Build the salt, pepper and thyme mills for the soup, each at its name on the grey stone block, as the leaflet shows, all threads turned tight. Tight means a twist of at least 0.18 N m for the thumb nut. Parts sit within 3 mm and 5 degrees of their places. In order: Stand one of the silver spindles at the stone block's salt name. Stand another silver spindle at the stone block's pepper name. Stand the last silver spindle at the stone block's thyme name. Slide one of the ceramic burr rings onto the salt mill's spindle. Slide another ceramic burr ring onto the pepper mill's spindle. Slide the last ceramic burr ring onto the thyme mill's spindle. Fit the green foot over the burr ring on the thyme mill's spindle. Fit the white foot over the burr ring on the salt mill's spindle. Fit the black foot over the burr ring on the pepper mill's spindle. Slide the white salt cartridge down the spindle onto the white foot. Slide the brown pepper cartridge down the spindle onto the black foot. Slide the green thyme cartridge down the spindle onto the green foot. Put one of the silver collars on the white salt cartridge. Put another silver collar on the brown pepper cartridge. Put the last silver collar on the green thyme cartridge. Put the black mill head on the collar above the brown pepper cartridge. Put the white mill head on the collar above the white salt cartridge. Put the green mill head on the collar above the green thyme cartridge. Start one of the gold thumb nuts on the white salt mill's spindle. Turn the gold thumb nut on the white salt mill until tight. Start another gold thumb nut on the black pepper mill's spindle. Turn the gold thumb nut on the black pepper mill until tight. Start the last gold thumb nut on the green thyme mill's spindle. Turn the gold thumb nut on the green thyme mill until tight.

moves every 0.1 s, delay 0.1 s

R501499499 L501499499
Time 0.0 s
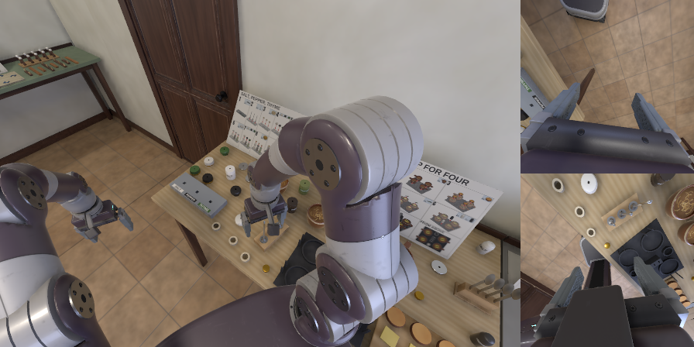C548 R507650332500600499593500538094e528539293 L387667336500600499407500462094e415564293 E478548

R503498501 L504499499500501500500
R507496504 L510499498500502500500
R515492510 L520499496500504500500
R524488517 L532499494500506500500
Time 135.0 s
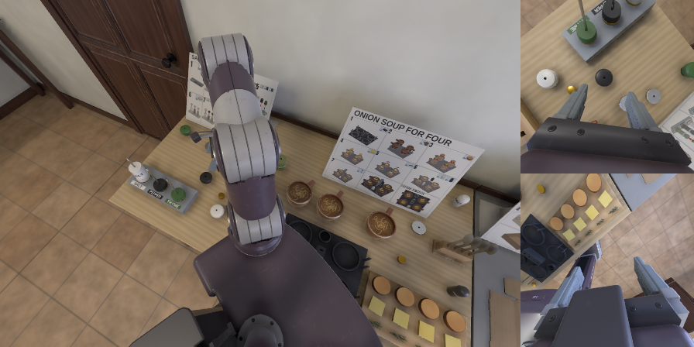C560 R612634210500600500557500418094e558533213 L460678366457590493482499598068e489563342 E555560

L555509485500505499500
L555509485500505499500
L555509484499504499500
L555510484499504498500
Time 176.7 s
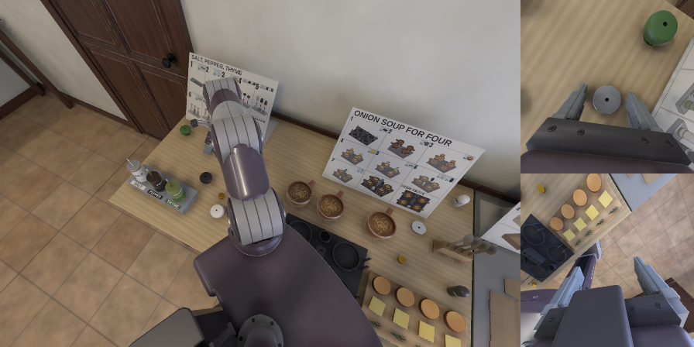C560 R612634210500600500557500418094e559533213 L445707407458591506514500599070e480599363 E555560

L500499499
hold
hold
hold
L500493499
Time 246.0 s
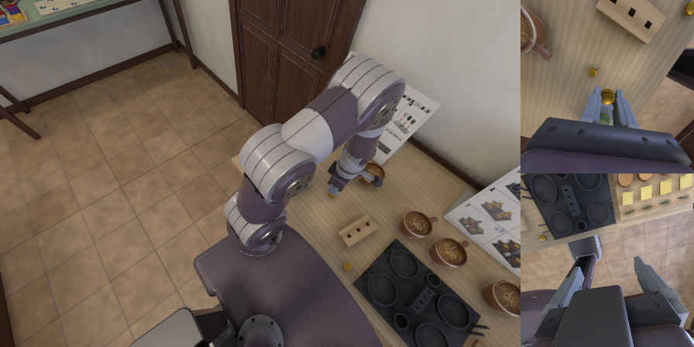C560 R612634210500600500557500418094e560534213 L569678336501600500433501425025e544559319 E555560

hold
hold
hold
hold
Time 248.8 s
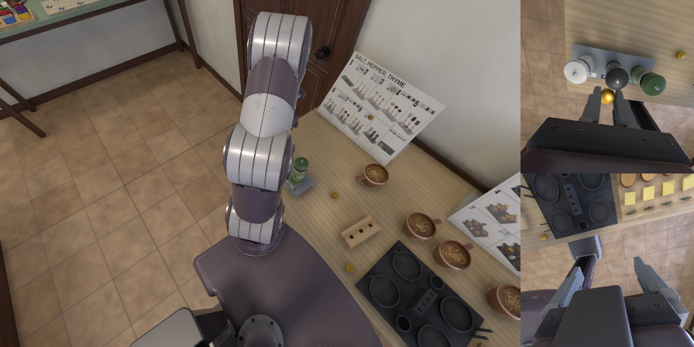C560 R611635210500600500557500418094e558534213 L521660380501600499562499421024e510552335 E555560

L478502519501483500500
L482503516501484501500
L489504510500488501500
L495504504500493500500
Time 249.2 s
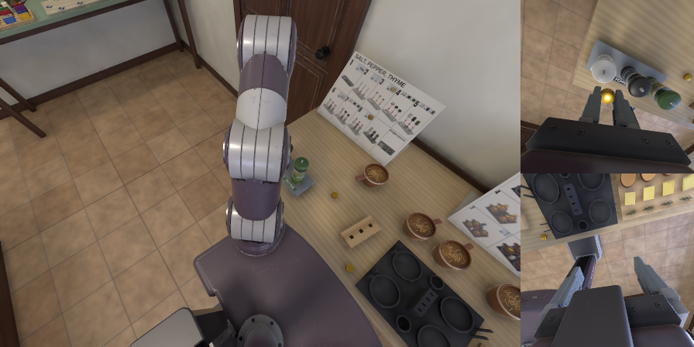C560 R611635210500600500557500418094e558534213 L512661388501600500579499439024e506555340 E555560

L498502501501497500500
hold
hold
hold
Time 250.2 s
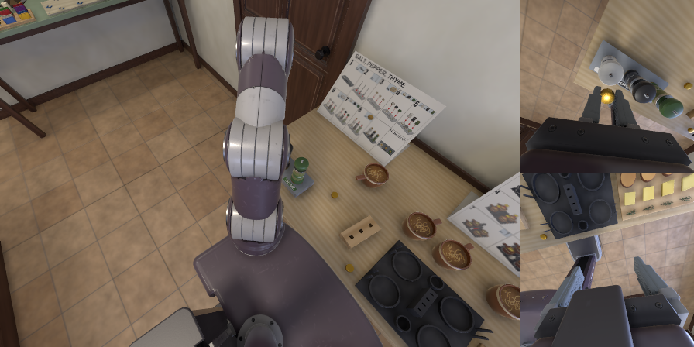C560 R611635210500600500557500418094e558534213 L511662389500600500583500445024e506556341 E555560

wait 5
L502500503
L506500507
L510500512500500501500
L512501514
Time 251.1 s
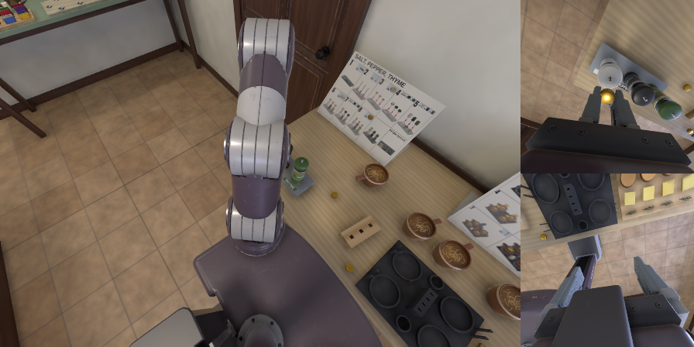C560 R611635210500600500557500418094e558534213 L513663392500600500583500445024e506557342 E555560

L509503510
L503504504
L500502500
hold
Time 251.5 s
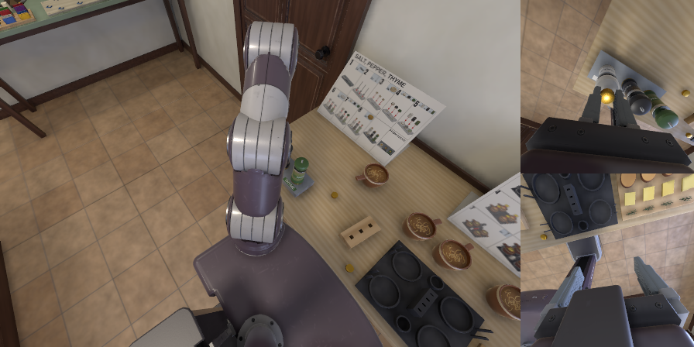C560 R611635210500600500557500418094e558534213 L515664395499600500583500445024e508560345 E555560

L500499499
hold
hold
L500501499
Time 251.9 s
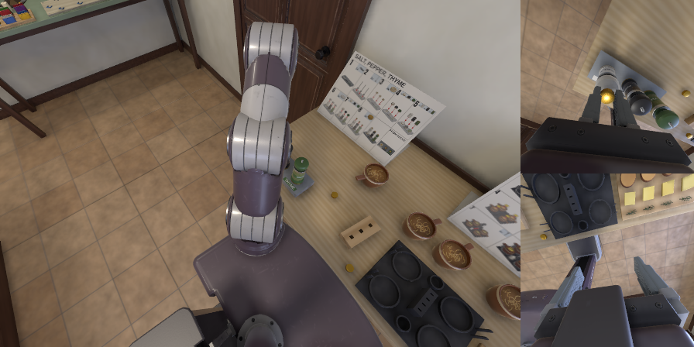C560 R611635210500600500557500418094e558534213 L516664395500600500583500445024e508560345 E555560

L500503499
L500504499
L500504499
L500505499
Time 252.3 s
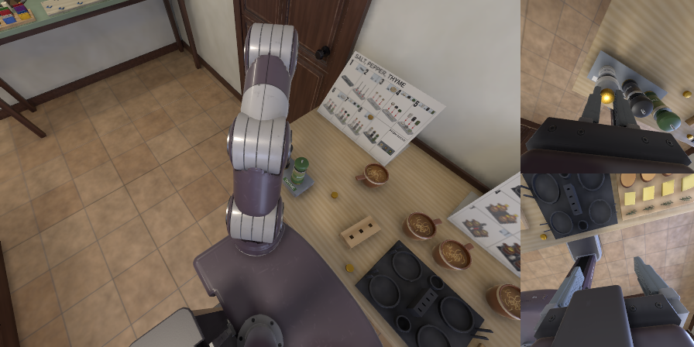C560 R611635210500600500557500418094e558534213 L516666395500600500583500445024e509561346 E555560

L500504499
L500502499
L500499499
hold
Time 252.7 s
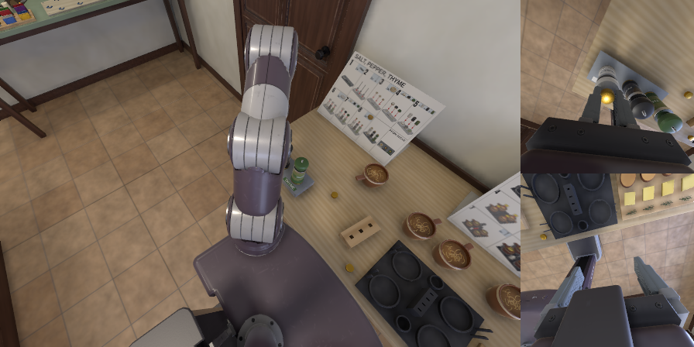C560 R611635210500600500557500418094e558534213 L516667396499600500583501445024e509562347 E555560

hold
hold
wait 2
L499499498500522500500
L499499498500545500500
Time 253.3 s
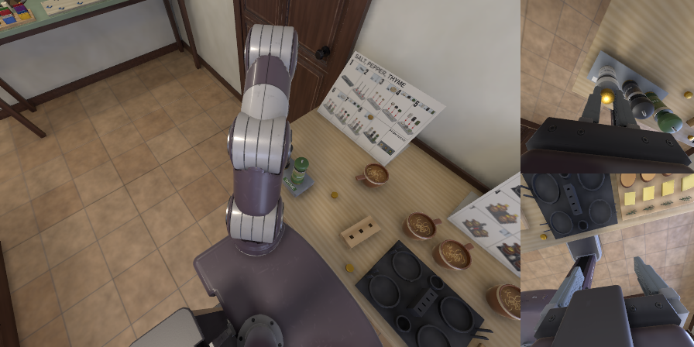C560 R611635210500600500557500418094e558534213 L516667395499600500583500445024e509562347 E555560

L499499499500554500500
L499499499500554500500
L499499499500554501500
L499499498500554501500
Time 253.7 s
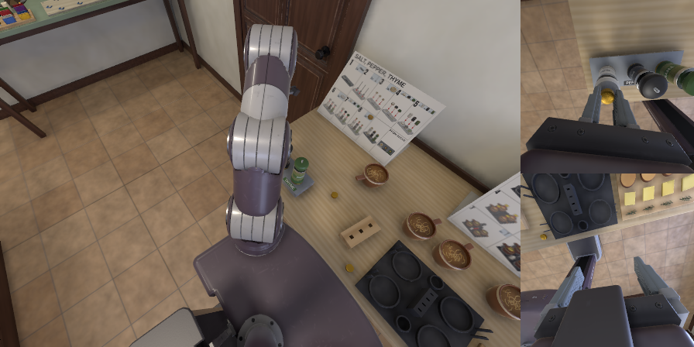C560 R611635210500600500557500418094e558534213 L516667395500600500526500404024e508561346 E555560

L500499499500555501500
L500499499500555500500
L499499499500554500500
L499499499500554500500
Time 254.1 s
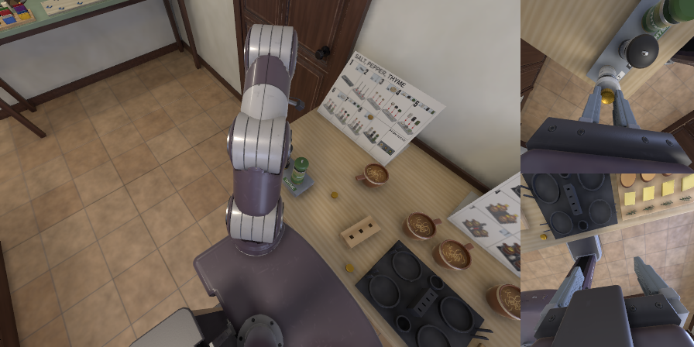C560 R611635210500600500557500418094e558534213 L516667395500600500449500414024e508561346 E555560

L500499499500554501500
L500499499501554501500
L500499499501555501500
L499499499500555501500
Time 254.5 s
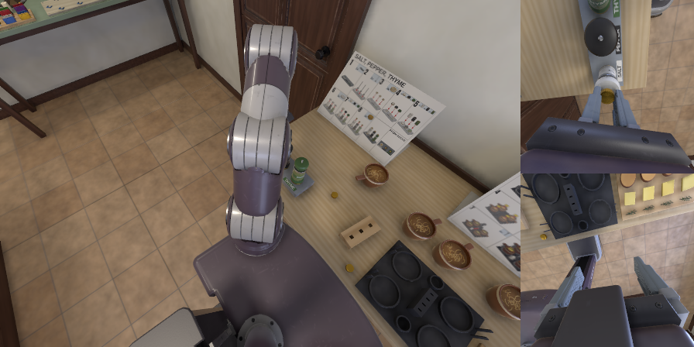C560 R611635210500600500557500418094e558534213 L516667395500600500403500476024e508561346 E555560

L499499499500554501500
L500499499500554501500
L500499499500554501500
L500499499500555501500
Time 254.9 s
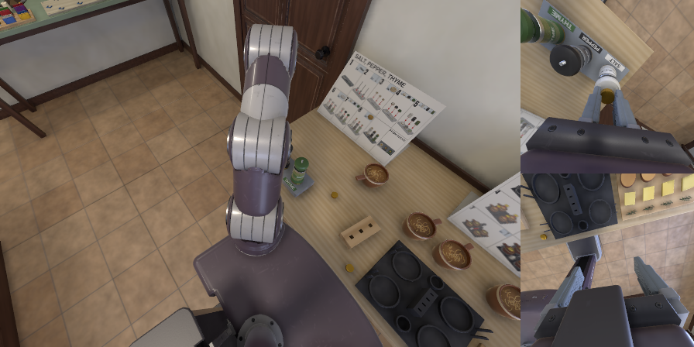C560 R611635210500600500557500418094e558534213 L516667395500600500416500554024e508561346 E555560

L499499499501555501500
L500499499501554501500
L500499500500554501500
L500499500500555501500
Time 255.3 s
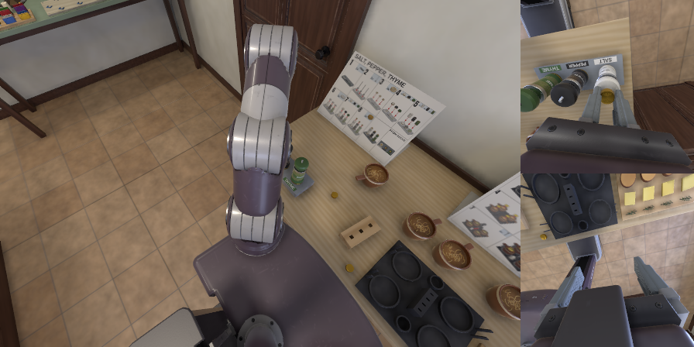C560 R611635210500600500557500418094e558534213 L515667395500600500480500598024e509561346 E555560

L499499499501555500500
L499499499501554500500
L500499499501554500500
L500499499501555500500
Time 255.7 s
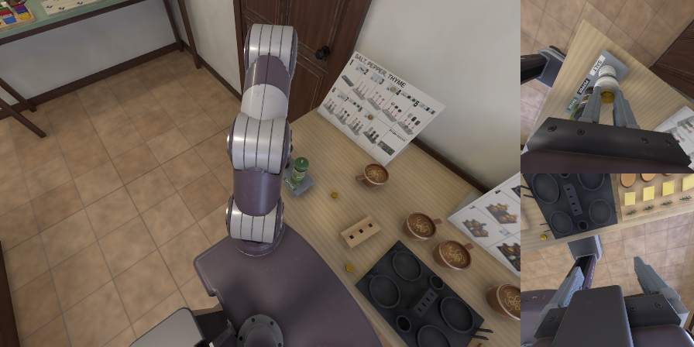C560 R611635210500600500557500418094e558534213 L515667395500600500557500582024e508561346 E555560

L500499499501555500500
L500499500500550500500
L500499500500532500500
L500499499
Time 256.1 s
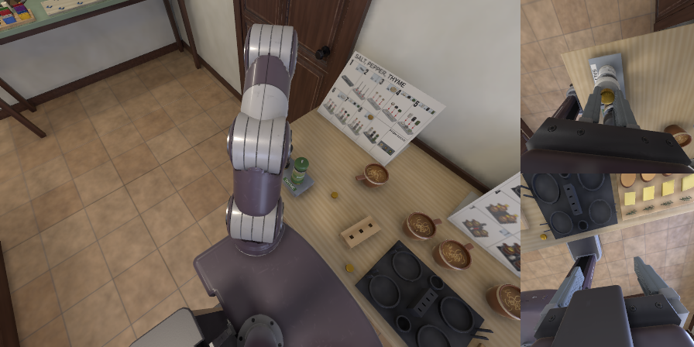C560 R611635210500600500557500418094e558534213 L515667395500600500598500518024e508561346 E555560

hold
hold
L500500499500501500512
hold
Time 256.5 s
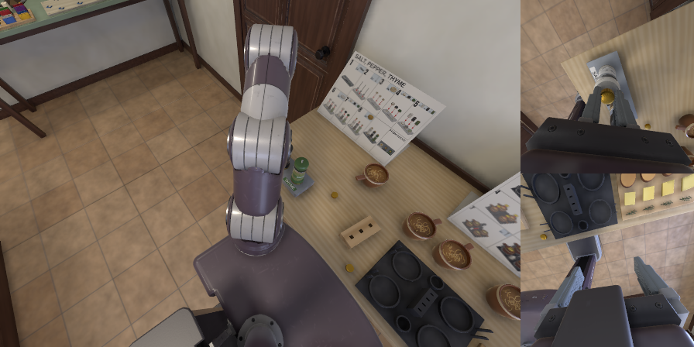C560 R611635210500600500557500418094e558534213 L515667395500600500600500508024e508561346 E555560

hold
L500499499
L500499499500487500500
L500499499500465500500
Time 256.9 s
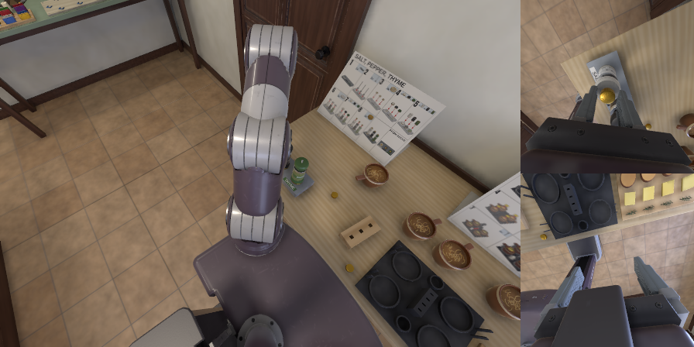C560 R611635210500600500557500418094e558534213 L515668395500600500600500507036e508562346 E555560

L500499499500450499500
L500499499500444499500
L500499499500443500500
L500499499500444500500
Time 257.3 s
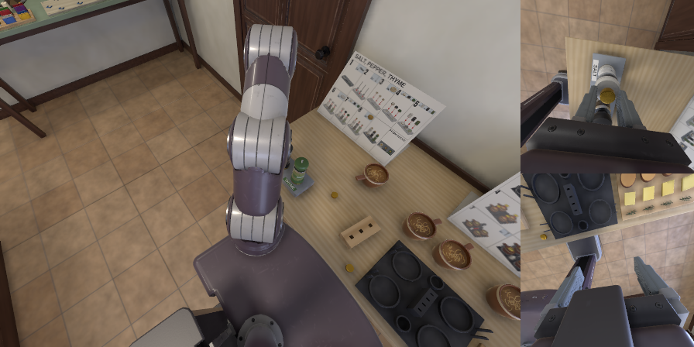C560 R611635210500600500557500418094e558534213 L515668395500600500576500565036e508561346 E555560

L500499499500444500500
L500499499500443500500
L500499499500443500500
L500499499500444499500
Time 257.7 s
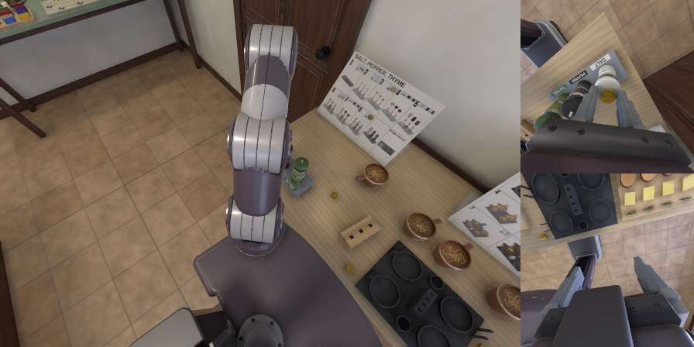C560 R611635210500600500557500418094e558534213 L516668395500600500503500600036e509561346 E555560

L500499499500444499500
L499499499500444499500
L500499499500444500500
L500499499499443500500
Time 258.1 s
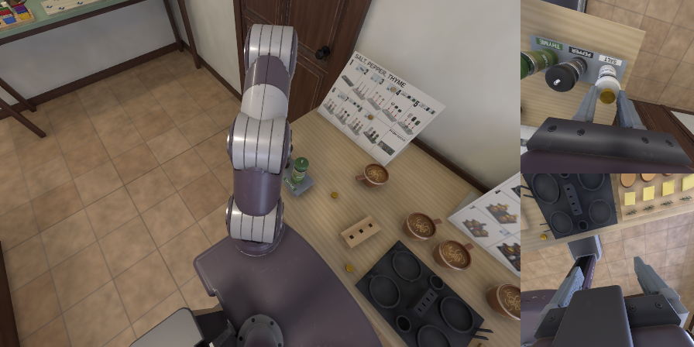C560 R611635210500600500557500418094e558534213 L515668395500600500428500569036e508561346 E555560

L500499499500443499500
L500499499500444499500
L500499499500444499500
L500499499500444500500
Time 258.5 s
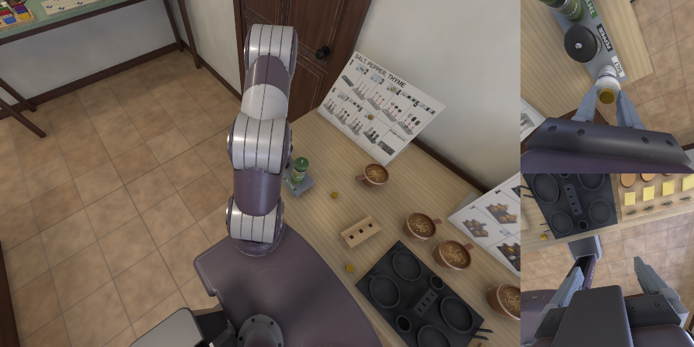C560 R611635210500600500557500418094e558534213 L515668395500600500400500493036e508561346 E555560

L499499499500443500500
L500499499500443499500
L500499499500444499500
L500499499500444500500
